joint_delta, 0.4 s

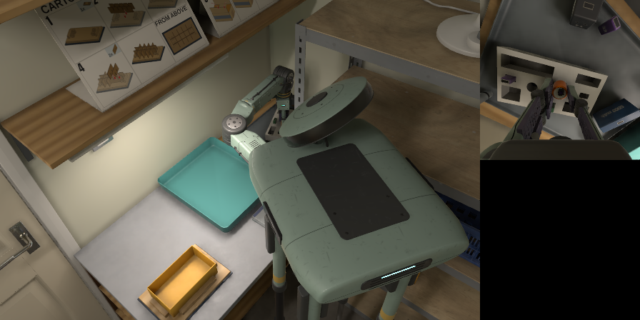R joints -27 98 88 85 -98 -93 56, 780 -152 67, 0 0 -100, -92 40 0, 25. Torso joints 618. Base. Camera -563 380 1300, 68 -15 -71, -30 -95 -9

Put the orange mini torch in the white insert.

R499490505504509507498496 B500500500
